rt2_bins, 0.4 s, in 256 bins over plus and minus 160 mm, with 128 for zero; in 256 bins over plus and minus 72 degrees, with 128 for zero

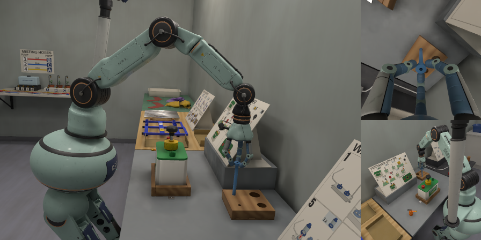R 552 -114 915, 0 -1 -100, 98 22 0, 23, tips 0 -19 147, 17 9 147, -18 10 146. Base. Camera 364 -1064 1278, -3 97 -22, 100 4 5

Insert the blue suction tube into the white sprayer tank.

0 128 128 128 128 128 128 247 128 132 126 122 125 124 133 125 125 128 128 128
